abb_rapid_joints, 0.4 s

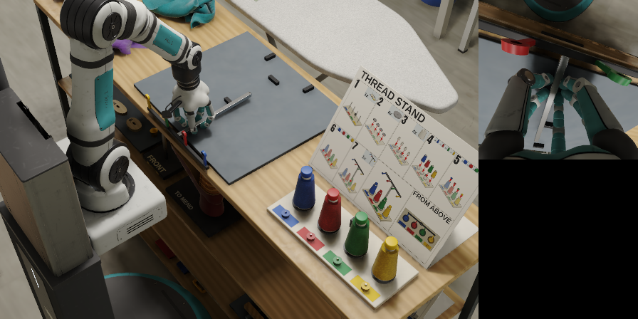R joints -21 4 136 -1 36 -31, 405 130 869, 7 1 -100, 60 80 5, 20, tips 0 -27 147, 14 -4 148, 8 11 147, -7 12 148, -23 -9 147. Torso joints 592. Base. Camera -344 -1069 2259, 41 54 -74, 80 -61 0
MoveAbsJ [-21.0,4.1,136.5,-1.3,35.5,-31.0], vmax, fine, tool0;
g_MoveTo 19.9;
Set_thumb [0.0,-26.7,146.8];
Set_index [13.8,-3.9,147.7];
Set_middle [7.9,11.0,147.0];
Set_ring [-7.1,11.6,147.6];
Set_little [-22.7,-8.7,147.1];
Set_torso [591.5];
Set_base [0.0,0.0,0.0];

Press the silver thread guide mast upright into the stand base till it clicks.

MoveAbsJ [-21.0,4.2,136.5,-1.4,35.4,-30.9], vmax, fine, tool0;
g_MoveTo 2.3;
Set_thumb [0.0,-26.7,146.7];
Set_index [3.2,-1.4,148.8];
Set_middle [2.2,3.1,148.5];
Set_ring [-1.4,2.2,148.9];
Set_little [-21.5,-7.3,146.1];
